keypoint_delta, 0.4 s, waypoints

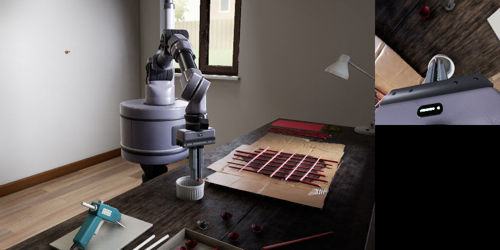R 32 363 931, 3 100 -5, -87 0 -49, 6. Camera 1200, 0 22 98, 100 -1 0

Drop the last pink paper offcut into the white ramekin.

R486528506489501510499501515
